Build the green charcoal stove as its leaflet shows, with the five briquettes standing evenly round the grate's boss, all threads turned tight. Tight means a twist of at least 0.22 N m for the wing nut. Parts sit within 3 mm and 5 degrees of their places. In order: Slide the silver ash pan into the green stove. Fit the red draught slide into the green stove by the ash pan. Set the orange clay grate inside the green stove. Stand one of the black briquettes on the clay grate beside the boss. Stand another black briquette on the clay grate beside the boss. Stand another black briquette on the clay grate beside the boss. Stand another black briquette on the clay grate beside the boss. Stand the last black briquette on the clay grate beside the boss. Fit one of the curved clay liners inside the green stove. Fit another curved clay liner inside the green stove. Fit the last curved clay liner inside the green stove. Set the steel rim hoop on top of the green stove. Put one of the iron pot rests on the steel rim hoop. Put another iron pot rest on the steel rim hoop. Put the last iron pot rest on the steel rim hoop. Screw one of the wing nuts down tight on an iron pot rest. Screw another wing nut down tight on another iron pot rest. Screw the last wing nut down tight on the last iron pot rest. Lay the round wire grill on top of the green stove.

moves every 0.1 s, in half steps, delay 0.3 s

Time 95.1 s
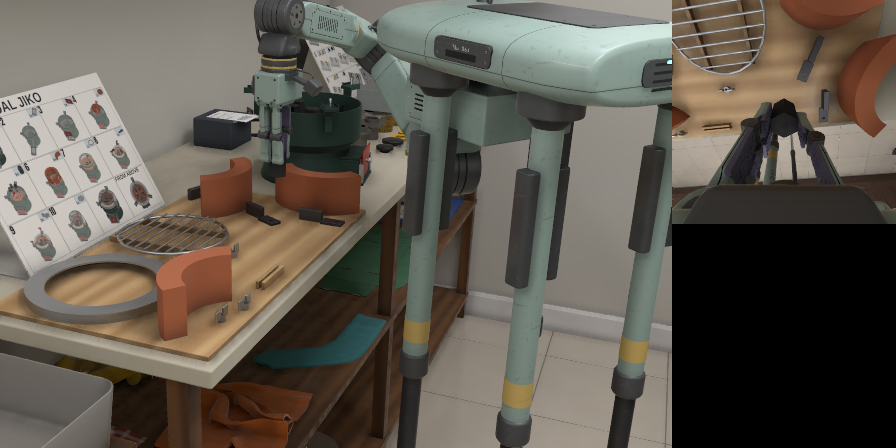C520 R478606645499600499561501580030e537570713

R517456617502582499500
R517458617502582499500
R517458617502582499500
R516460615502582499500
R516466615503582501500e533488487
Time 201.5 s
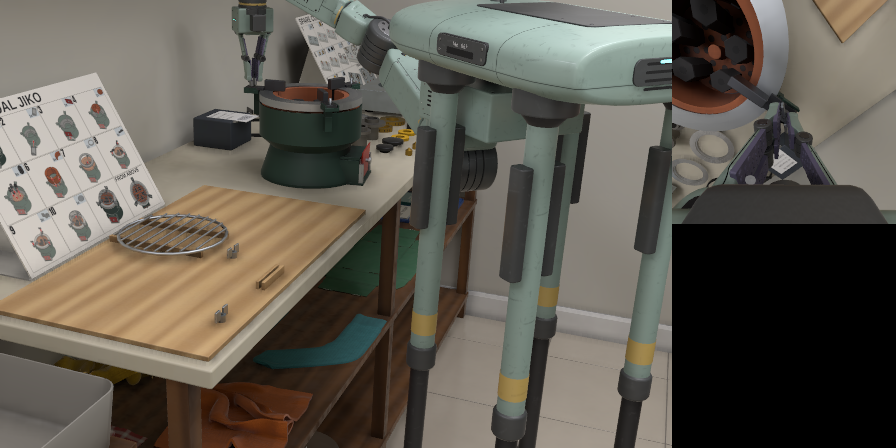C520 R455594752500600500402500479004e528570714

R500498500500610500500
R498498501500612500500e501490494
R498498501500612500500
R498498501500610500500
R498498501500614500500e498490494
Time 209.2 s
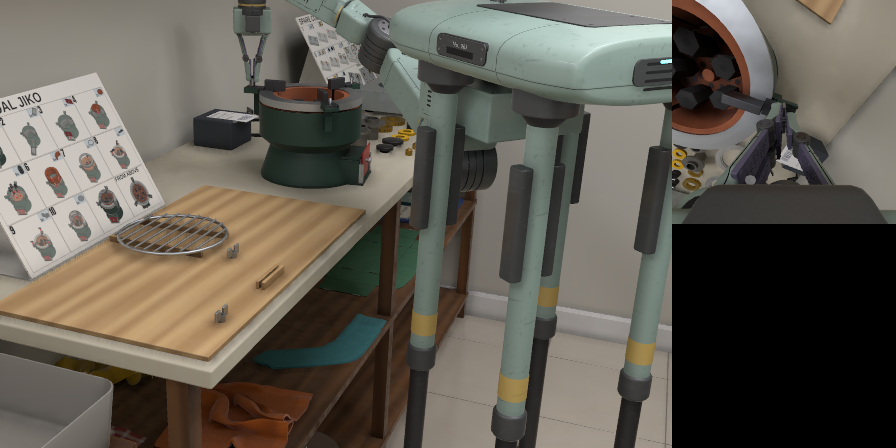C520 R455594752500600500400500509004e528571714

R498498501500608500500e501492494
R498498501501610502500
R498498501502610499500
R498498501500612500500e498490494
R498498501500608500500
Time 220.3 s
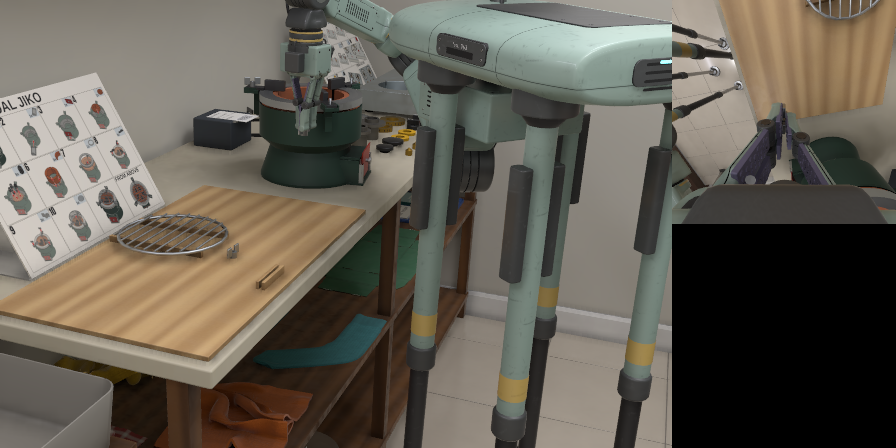C520 R490598668500600499415500553003e552574722

R527468620503506501500e569492491
R526476623503506501500e566488486
R527486620502506499500e558484482
R528492622502506499500e549486483
R527494624503506501500e536490485
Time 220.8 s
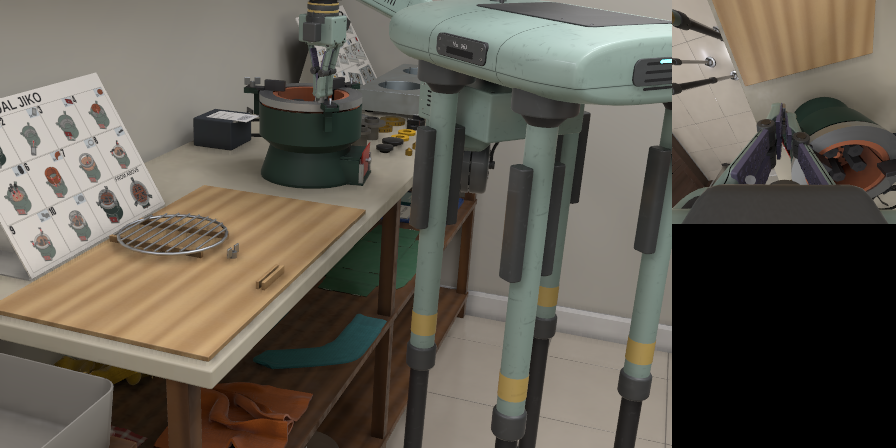C520 R497589701500600499419500558003e574571720

R526496623e524492489
R526498623503504501500e512492492
R527498624503506501500e502492496
R528500626503508501500e490494500
R526502623503506501500e481498504
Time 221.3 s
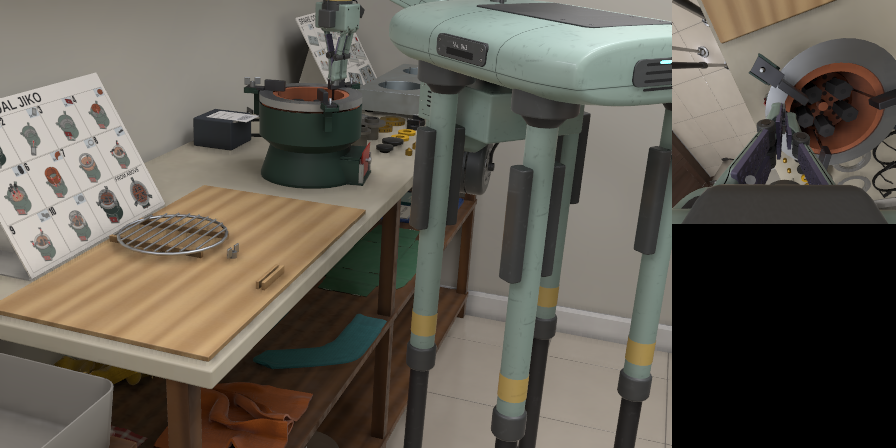C520 R505587734500600499421501562003e582568717

R524504617503504501500e470498506
R521508597503504501500e471500508
R514514570503504501500e478504507
R507512542
R501506516
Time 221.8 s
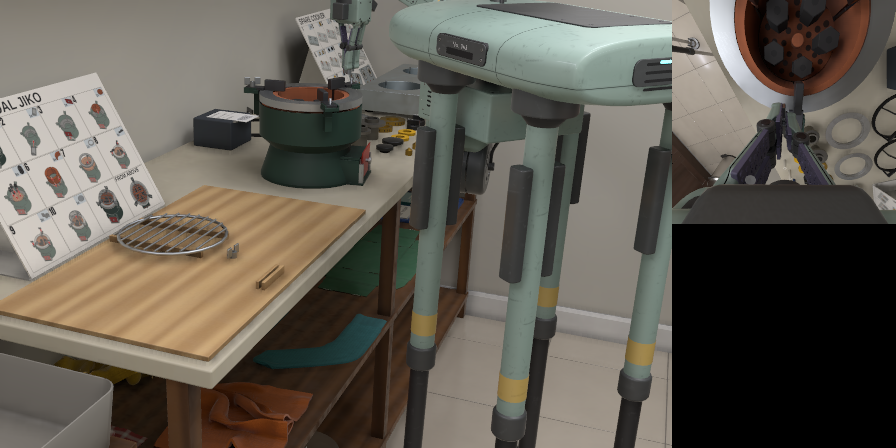C520 R512588765500600499425501566003e577568718

R501502504502500499500
R500502500
hold
R498506501
R498512501
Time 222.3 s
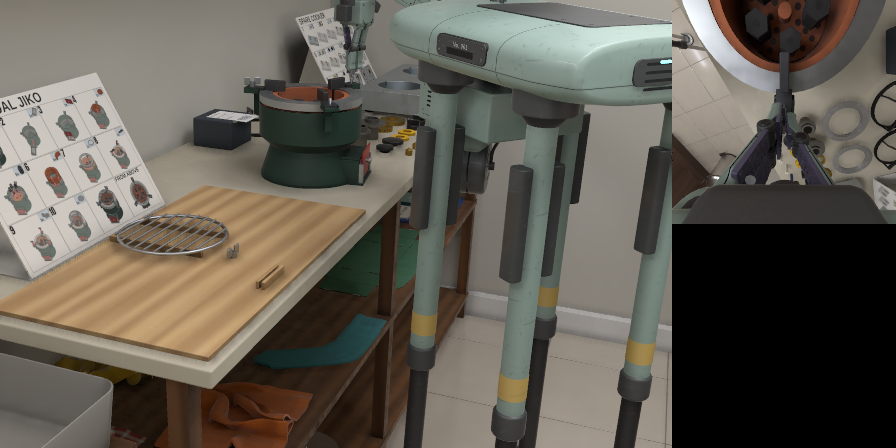C520 R513589771500600500426500567003e575569719

R498516501
R500514500
R500512500
R500514500
R500510500
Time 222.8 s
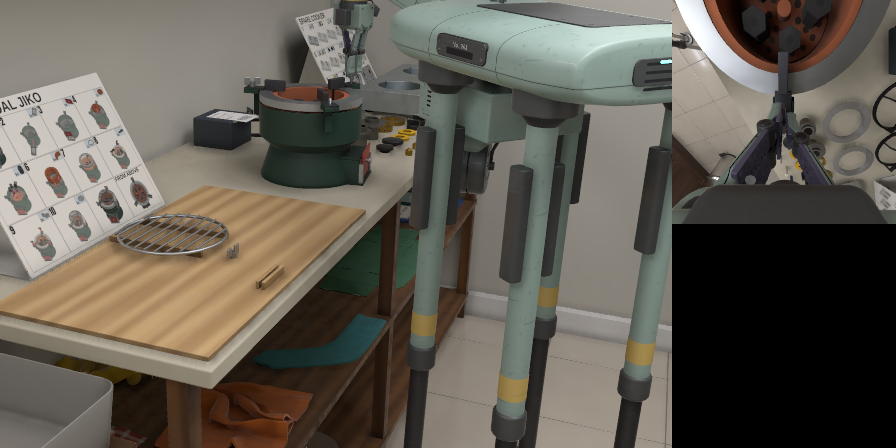C520 R513593771500600500426500567003e576570719

hold
hold
R498504501500550500500e502492496
R498504501500598500500
R500502500500616500500e503482491
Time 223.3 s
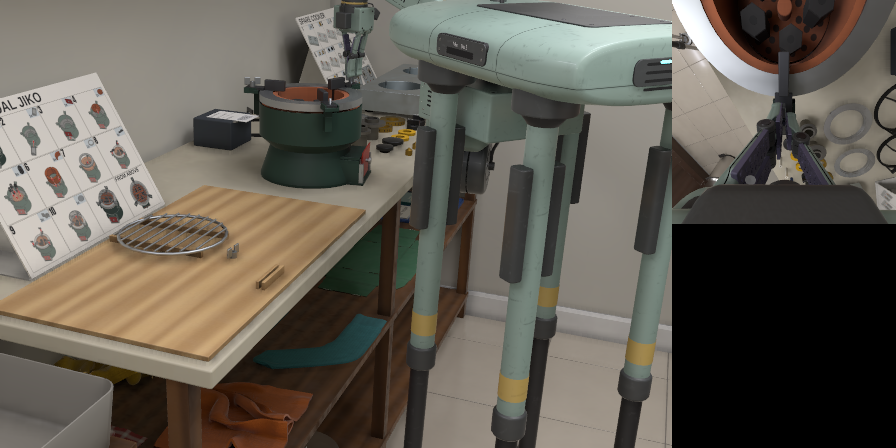C520 R513593771500600500426500567003e577571720

R500502500500618500500
R500502500499618498500e498478487
R500502500499618498500
R500502500500620500500
R500502500500620500500
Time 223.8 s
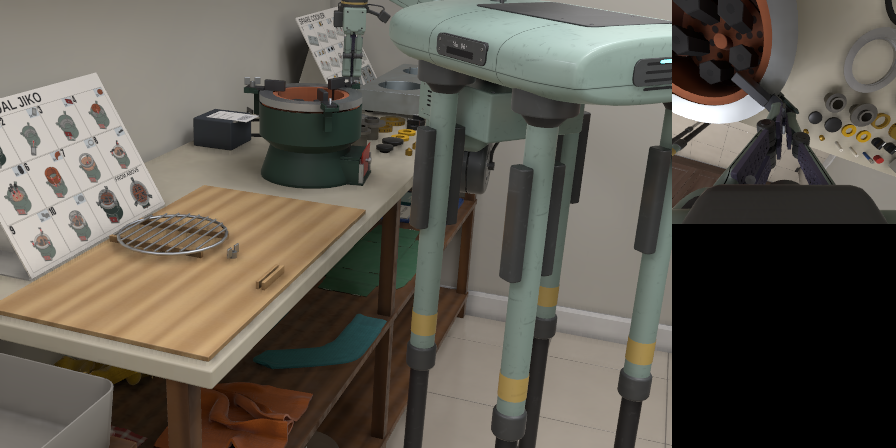C520 R513594771500600500518500598003e577566717

R500502500499616498500
R500502500499618498500e498506504
R500502500500614500500
R500502500500616500500e499504503
R500502500500616500500
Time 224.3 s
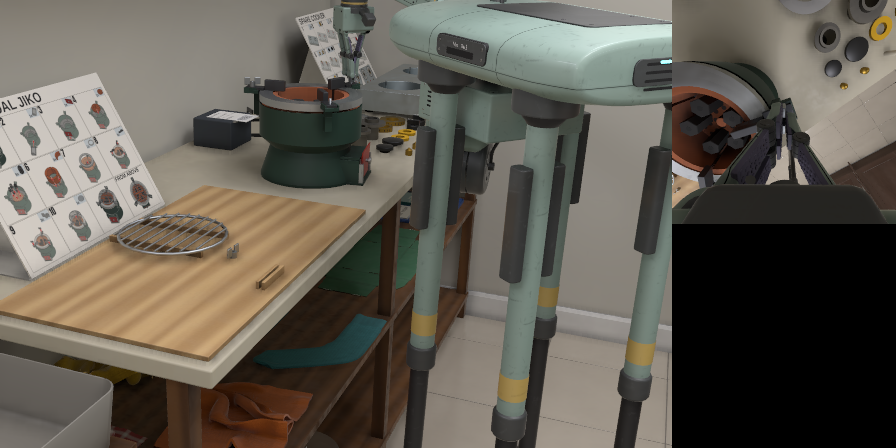C520 R513594771500600500599500516003e577564716

R498502501500618500500
R498502501500618500500e499504503
R498502501500618500500
R498502501500618500500e501504502
R498502501500618500500
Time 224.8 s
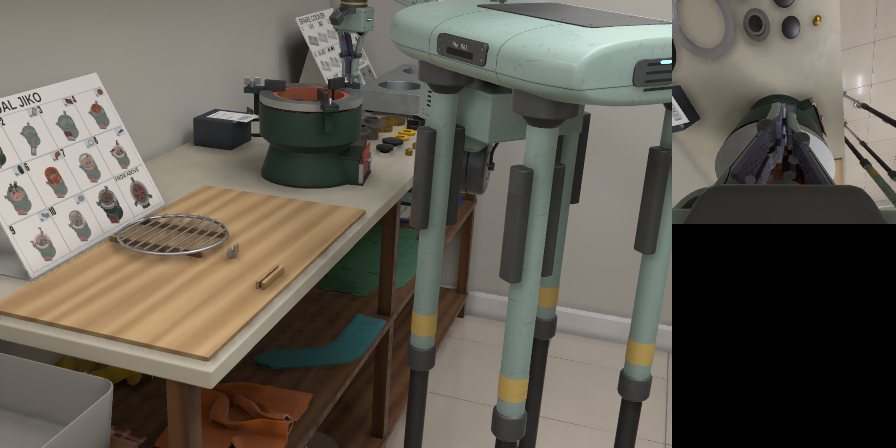C520 R513594771500600500568500426003e577564716

R498502501500618500500
R498502501500612500500
R498502501500570500500
hold
hold
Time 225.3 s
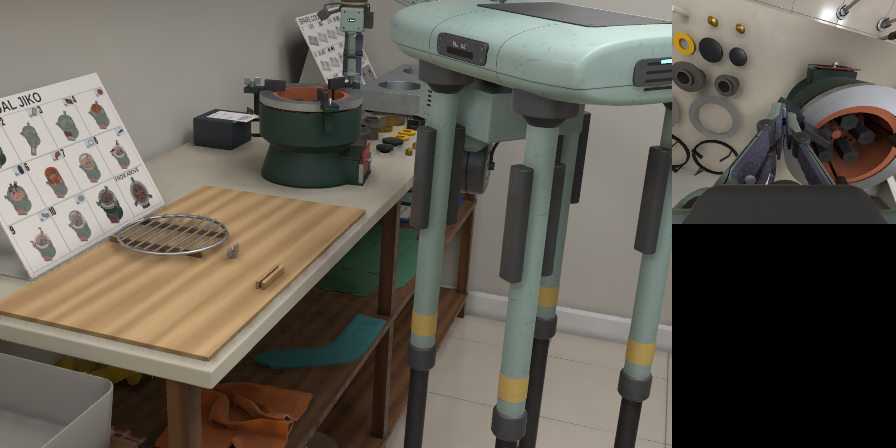C520 R513594771500600499466500406003e577563715

hold
R498502501500500500510
R498502501500500500509
hold
hold
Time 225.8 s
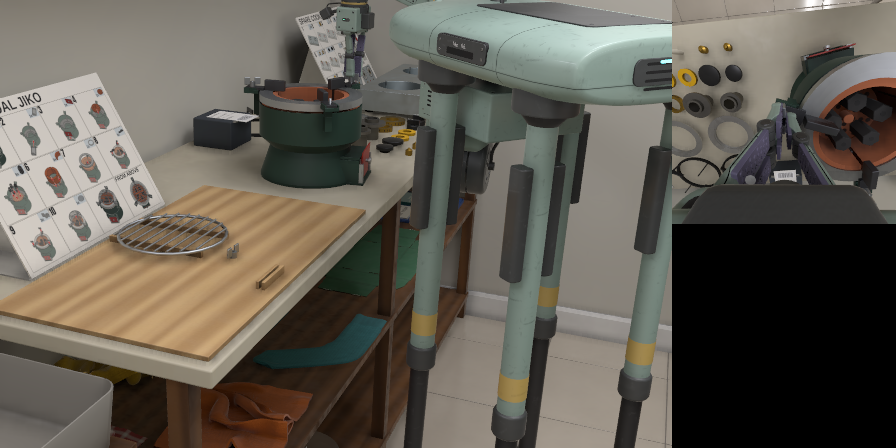C520 R513594771500600499456500410005e577563715

R500494500
R500482500
R500478500501474502500e492492496
R500488500501426502500e498504501
R500498500500396500500e500516510
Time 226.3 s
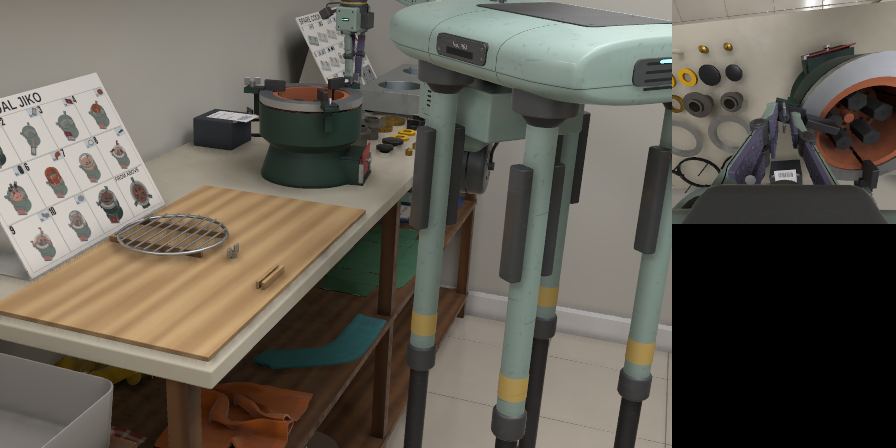C520 R513592771500600499456499410015e576562715

R500502500500386500500
R500502500500382500500e501520512
R500500500502384499500
R500500500502386499500
R500500500500384500500e497514509
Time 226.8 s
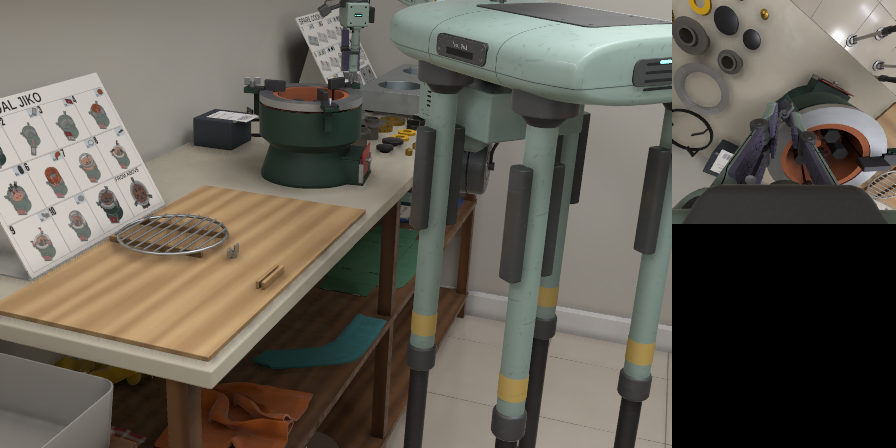C520 R513591771500600500544500410015e576566717

R500500500500382500500
R500500500500386500500e497510507
R500502500499386498500e497502502
R500500500500386500500e498500501
R500500500500386500500e500502500
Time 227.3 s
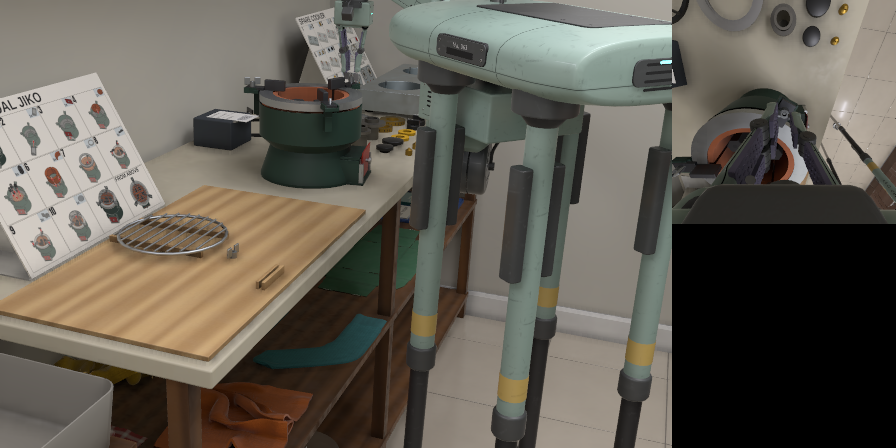C520 R513591771500600500600500509015e575570720

R500500500500384500500e500500500
R500506500500408500500
R500514500500456500500
R500518500
hold
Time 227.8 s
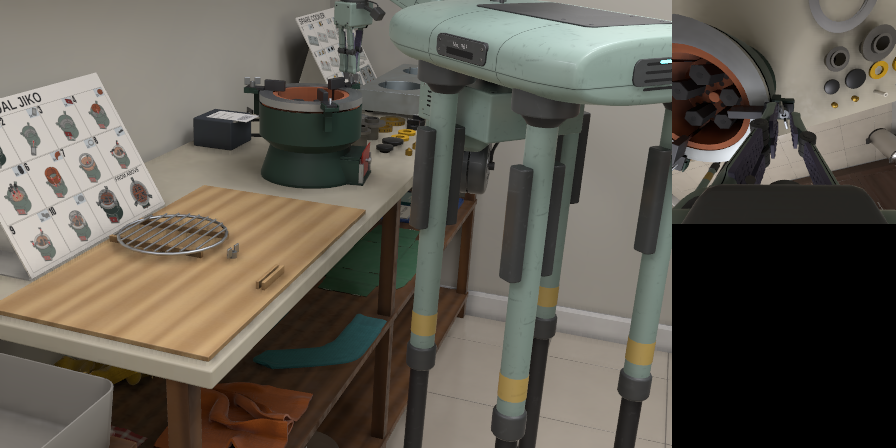C520 R513591771500600500554500584015e575571720

hold
hold
R500500500500550500485e503488493
R500500500500598500500
R500500500500614500500e502482489
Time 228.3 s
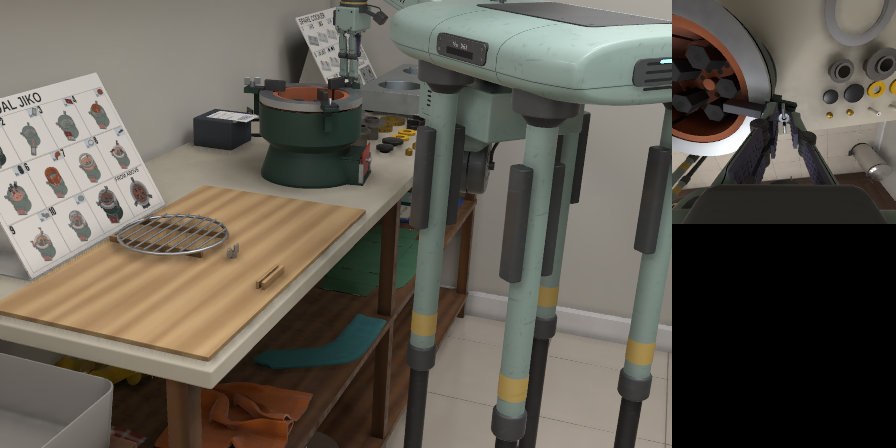C520 R513593771500600500550500587015e576572721

R501500502500614500500
R500498500500618500500e502480489
R500498500500616500500
R500498500500614500500e501478487
R500498500500614500500
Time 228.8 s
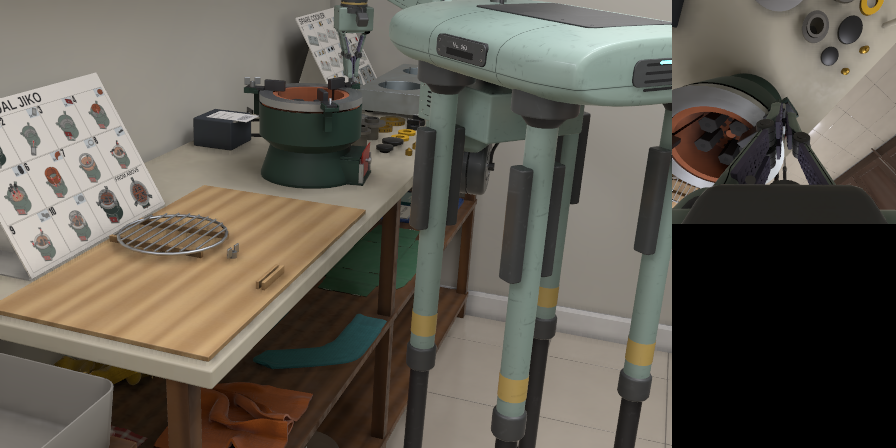C520 R513594771500600500600500503004e577567718

R499498498500614500500e499496498
R497498499500616500500
R497498499500616500500e498500501
R498498501500616500500
R498498501500616500500
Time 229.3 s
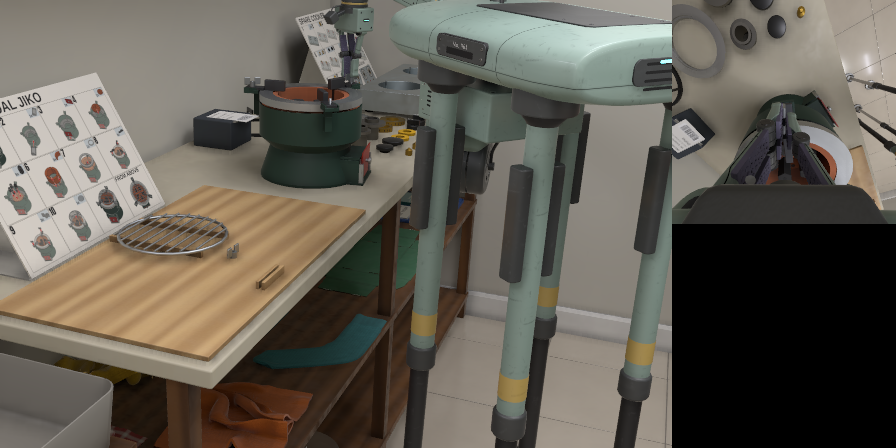C520 R513594771500600500548500413003e577564716

R498498501502608499500
R498498501502566499500
R498498501500526500500
hold
hold
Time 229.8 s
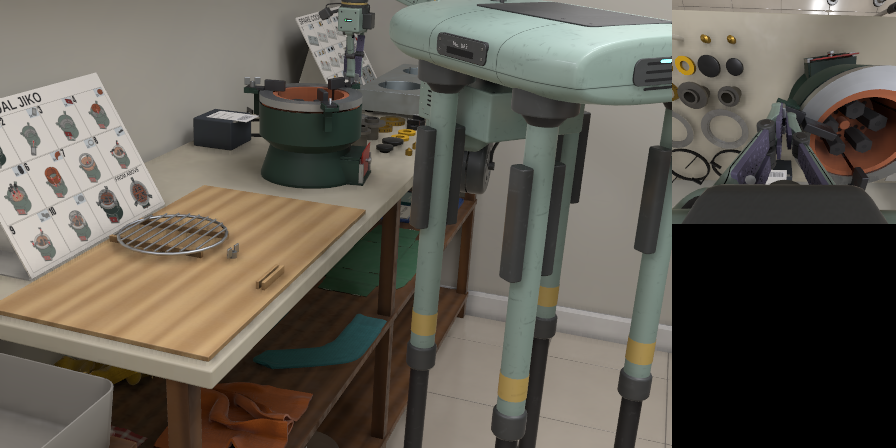C520 R513594771500600500457500410003e578563715

R498498501500498500514
hold
hold
hold
hold
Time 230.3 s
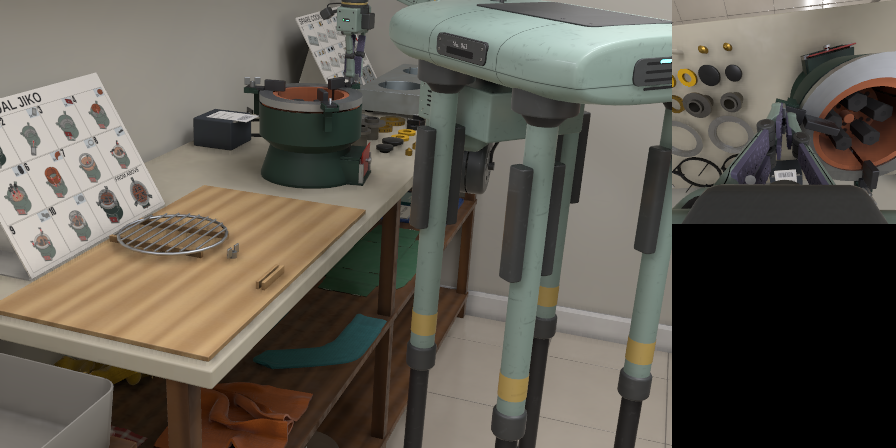C520 R513593771499600500456500410009e577563715

hold
R500498500
R500490500
R500482500500492500500
R500486500500454500500
R500496500502412499500e497510507
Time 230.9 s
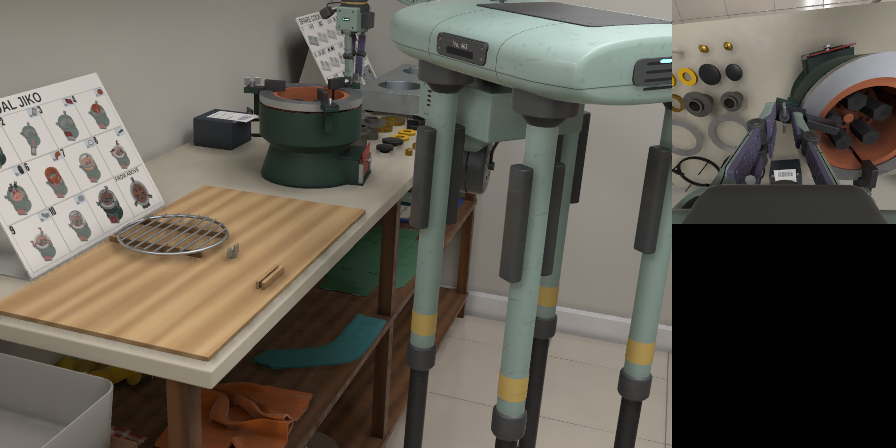C520 R513593771500600500457500410020e577562715

R500502500502392499500
R500500500500386500500e500516510
R500500500500388500500
R500500500500388500500
R500500500500390500500e497514509
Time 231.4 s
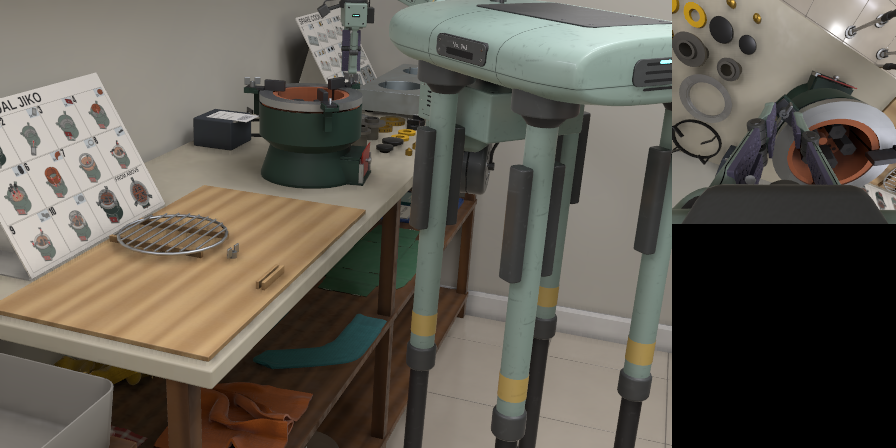C520 R513591771500600500542500409020e576565717

R500500500499390498500
R500500500500388500500e496512508
R498502501500388500500
R500500500500388500500e499504503
R499500498500388500500e501496497
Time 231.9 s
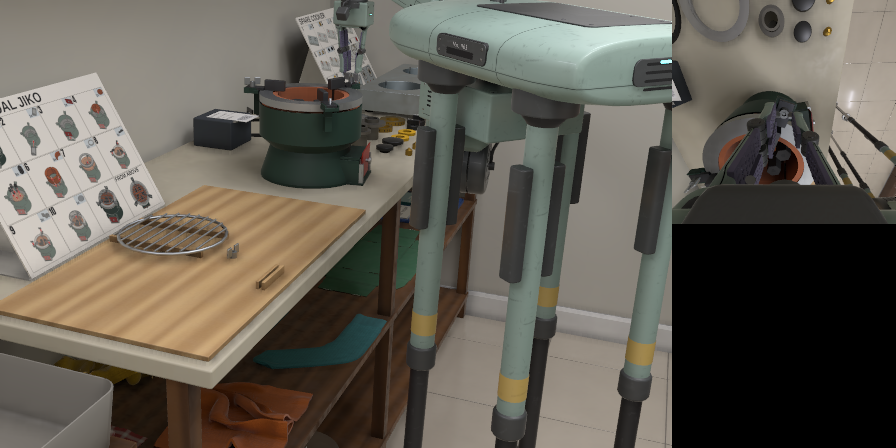C520 R513591771500600500598500482020e575570719

R500500500500386500500e501496497
R501500502500386500500e500500500
R500500500500388500500e500500500
R500500500500388500500e500500500
R500500500500390500500e500500500
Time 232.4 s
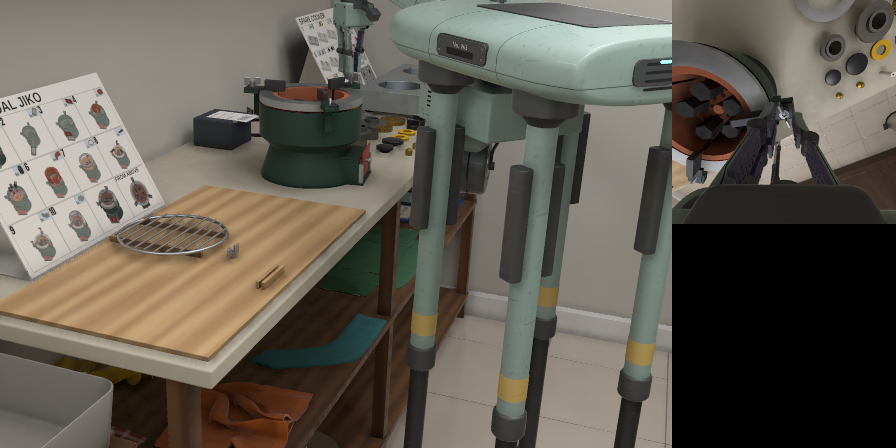C520 R513591771500600500563500578020e575570720

R500500500500388500500e500500500
R500500500500388500500e502500499
R500498500500388500500e501498497
R500500500500386500500e502500499
R500500500500386500500e500502500
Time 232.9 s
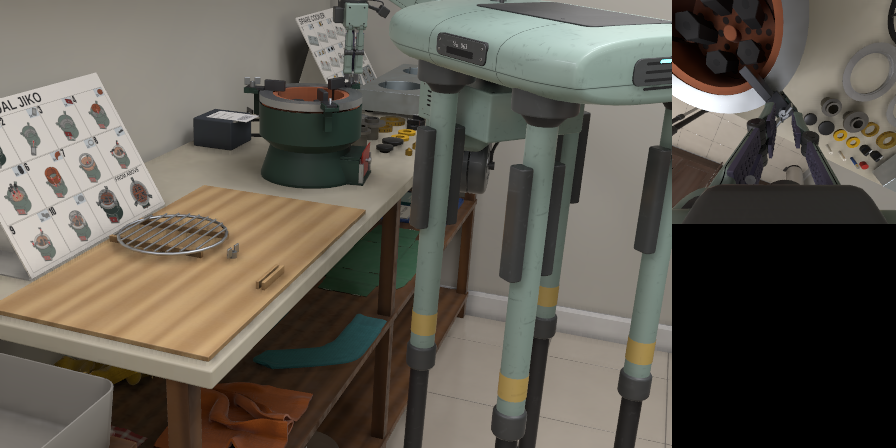C520 R513591771500600500463500593020e575570720

R500500500500390500500e500502500
R500500500500388500500e502500499
R500500500500388500500e502500499
R500500500500390500500e502500499
R500500500500390500500e500500500
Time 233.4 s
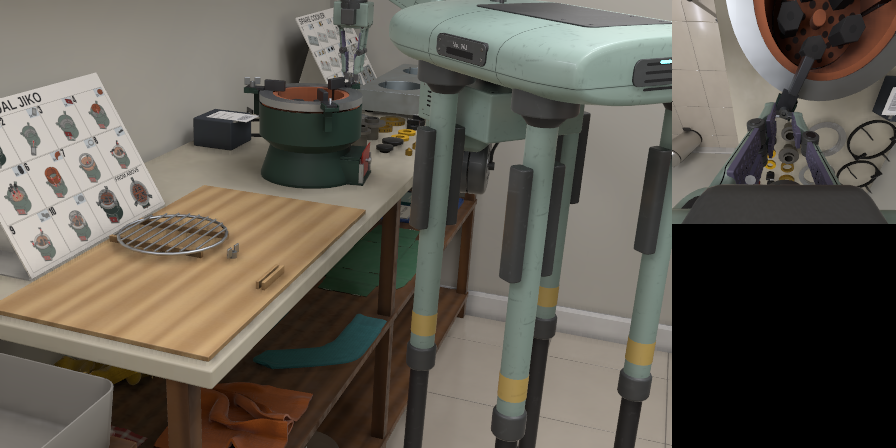C520 R513591771500600500401500512020e575570720

R500502500498394501500e500498500
R500510500498434501500
R500516500500480500500
R500514500
R500506500500500500500
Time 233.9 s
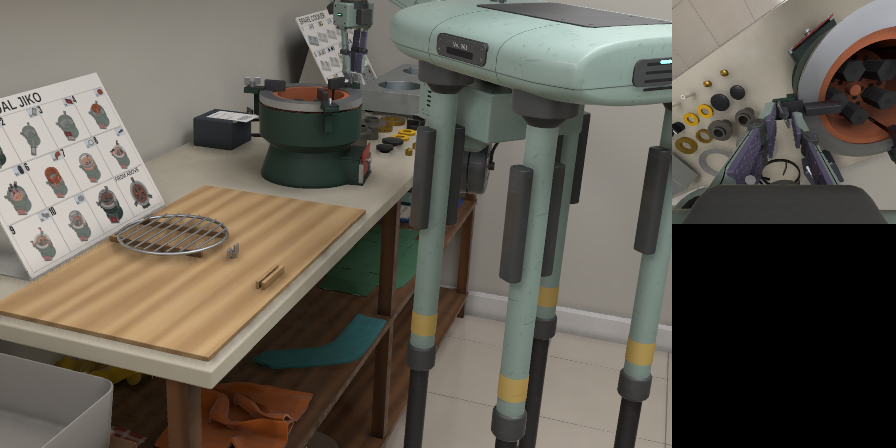C520 R513592771500600500430500429020e576571720

hold
hold
R500500500500548500480
R500500500500594500500e503486493
R500500500500610500500
R497498499500610500500e502482489
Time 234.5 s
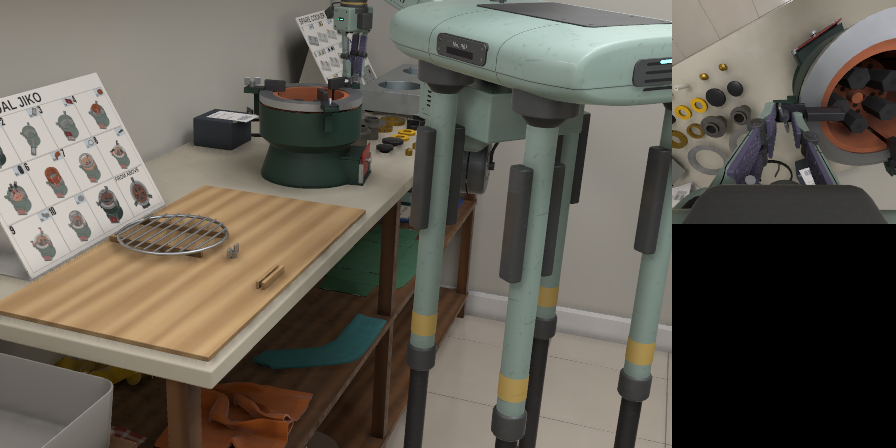C520 R513594771500600500427500432020e576571720

R497498499500610500500
R500498500500612500500e501480487
R500498500500614500500
R500498500502612499500e499480488
R498498501502612499500e498494497
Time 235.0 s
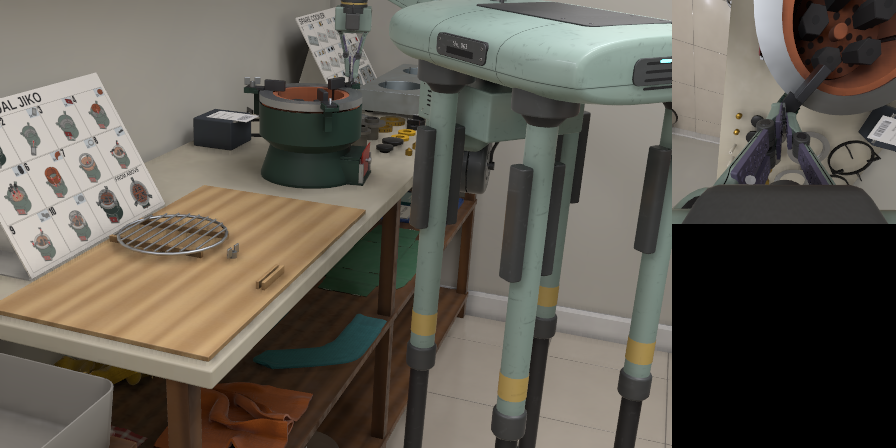C520 R513594771500600500408500539004e577567717

R498498501500612500500
R498498501500612500500
R498498501502614499500e497498499
R498498501500612500500
R498498501500612500500e497500502
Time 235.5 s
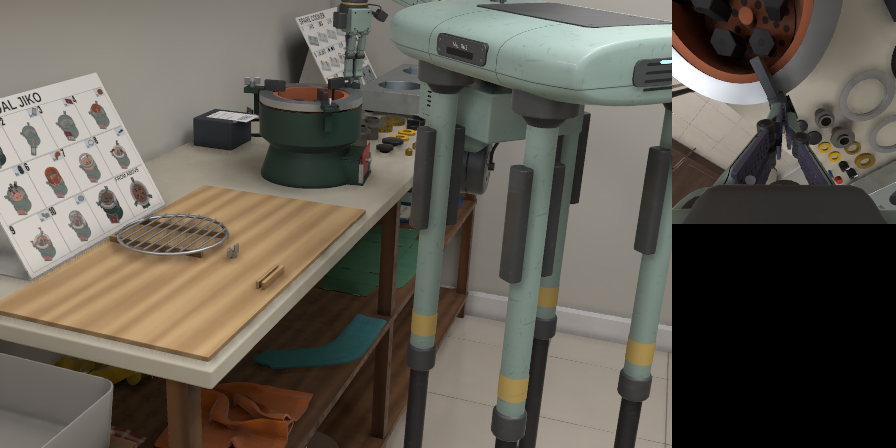C520 R513594771500600500478500598003e577565716

R498498501500614500500
R498498501500612500500
R498498501499612498500e496502501
R498498501499612498500
R498498501500614500500e496506505
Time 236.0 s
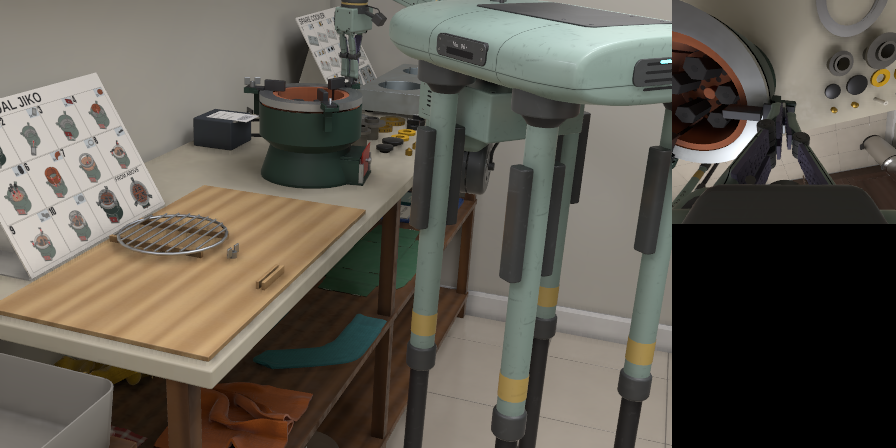C520 R513594771500600500575500566003e578564716

R498498501500614500500
R498498501500612500500
R498498501500614500500e498500501
R498498501500612500500
R498498501500612500500e500502500
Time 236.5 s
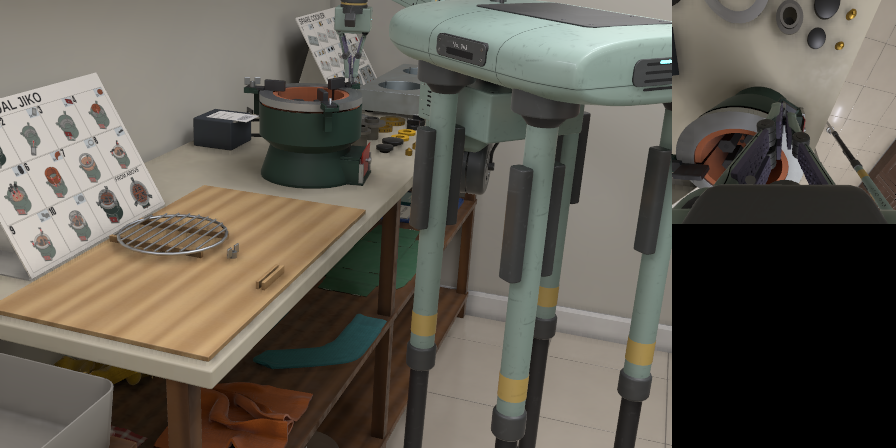C520 R513594771500600500594500466003e577564716

R500498500500612500500
R500498500500610500500
R500498500500612500500
R500498500502606499500
R500498500502564499500
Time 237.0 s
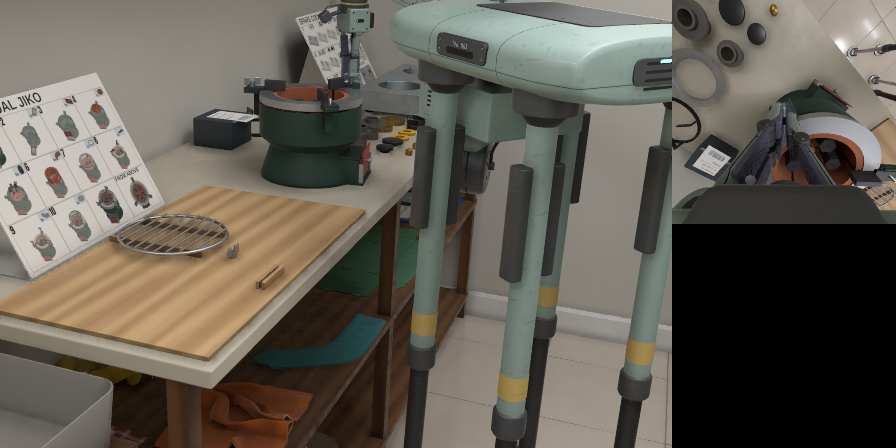C520 R513594771500600499516499401003e577564716

R500498500500522500500
hold
hold
hold
hold
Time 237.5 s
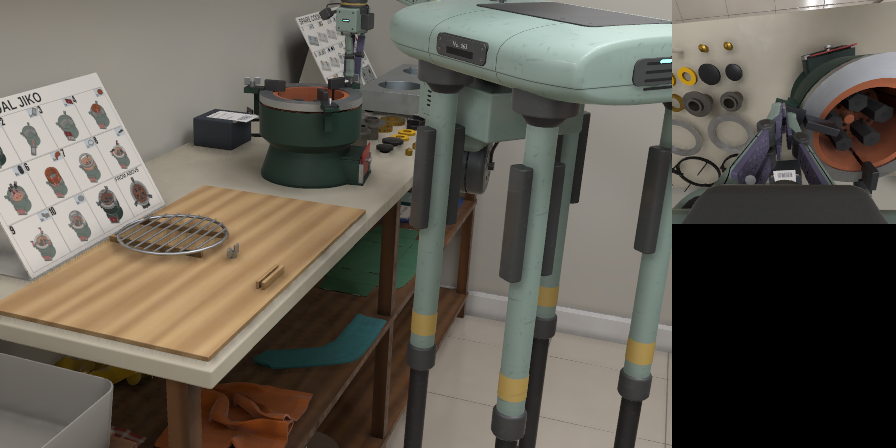C520 R513594771500600500457500410003e577562715

hold
R500496500
hold
hold
R500496500500500500514
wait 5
R500496500
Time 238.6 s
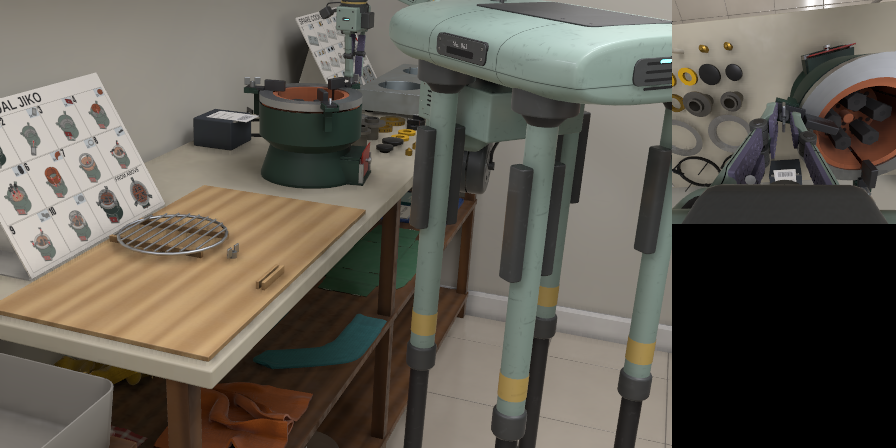C520 R513593771500600500457500410020e577562715

R500486500
R500482500500476500500
R500490500500430500500
R500500500500398500500e501516509
R500502500500390500500
R500500500500386500500
